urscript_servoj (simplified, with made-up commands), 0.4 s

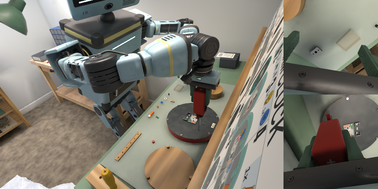R joints 117 18 -98 76 -80 90 -33, 549 -89 238, -1 -2 -100, -100 1 1, 42. L joints 83 60 -75 130 77 -93 7, 358 248 129, 1 -1 -100, -88 -47 0, 110. Torso joints 475. Base. Camera 722 -583 651, -56 60 -57, 80 58 -18
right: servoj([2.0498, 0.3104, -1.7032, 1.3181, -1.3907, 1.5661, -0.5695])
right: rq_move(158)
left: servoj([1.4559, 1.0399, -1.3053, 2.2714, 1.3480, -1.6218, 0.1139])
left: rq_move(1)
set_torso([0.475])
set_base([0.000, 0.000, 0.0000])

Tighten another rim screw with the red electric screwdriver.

right: servoj([2.0252, 0.1769, -1.7033, 1.0666, -1.4011, 1.5751, -0.6409])
right: rq_move(182)
left: servoj([1.4545, 1.0396, -1.3060, 2.2711, 1.3473, -1.6204, 0.1139])
set_base([0.000, 0.000, -0.0001])
